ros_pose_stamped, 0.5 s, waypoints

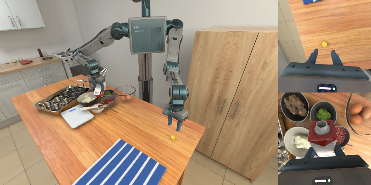R 327 -416 1033, -7 2 -100, 34 94 0, 55. L 742 50 998, 0 1 -100, -84 -55 -1, 46. Camera 1231 -158 1504, -87 5 -50, 8 100 -4
right_pose: {position: {x: 0.3272, y: -0.4164, z: 1.0332}, orientation: {x: -0.172, y: -0.984, z: -0.006, w: 0.038}}
right_gripper: {position: 0.0550}
left_pose: {position: {x: 0.7422, y: 0.0497, z: 0.9980}, orientation: {x: -0.879, y: 0.477, z: 0.000, w: 0.003}}
left_gripper: {position: 0.0456}

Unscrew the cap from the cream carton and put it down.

right_pose: {position: {x: 0.3271, y: -0.4158, z: 1.0337}, orientation: {x: -0.172, y: -0.984, z: -0.006, w: 0.039}}
right_gripper: {position: 0.0517}
left_pose: {position: {x: 0.7435, y: 0.0514, z: 0.9976}, orientation: {x: -0.879, y: 0.477, z: -0.001, w: 0.003}}
